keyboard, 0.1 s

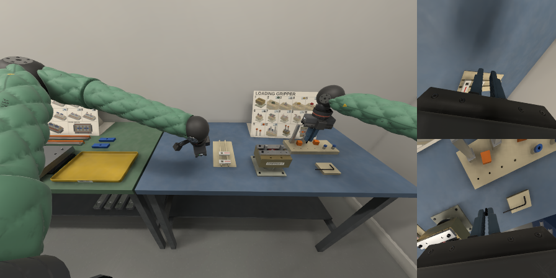R 491 398 556, 1 100 0, 98 -1 -21, 8. L -41 424 501, 0 87 50, -19 -49 85, 15. Base. Camera 539, 0 58 81, 100 0 0

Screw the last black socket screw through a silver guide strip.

R> a21 r6 s11 e2 x8
